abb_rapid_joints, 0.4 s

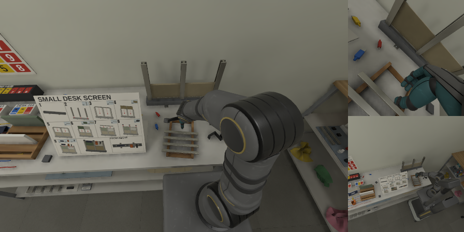R joints -22 8 -5 135 -46 17 67, 410 88 80, -15 1 -99, 98 -14 -15, 24, tips 12 21 105, 17 57 106, 3 57 105. Torso joints 581. Base. Camera 12 155 694, 59 -4 -81, -6 -100 0
MoveAbsJ [-22.1,7.7,-4.5,134.6,-45.5,16.6,67.2], vmax, fine, tool0;
g_MoveTo 23.7;
Set_thumb [12.4,21.0,104.9];
Set_index [17.4,57.3,105.8];
Set_middle [3.5,57.2,105.4];
Set_torso [580.9];
Set_base [0.0,0.0,0.0];

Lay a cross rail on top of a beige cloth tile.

MoveAbsJ [-22.8,7.9,-4.4,135.4,-45.9,16.3,68.7], vmax, fine, tool0;
g_MoveTo 23.6;
Set_thumb [12.5,21.0,104.9];
Set_index [17.3,57.2,105.8];
Set_middle [3.5,57.3,105.4];
Set_base [0.0,-0.2,0.0];
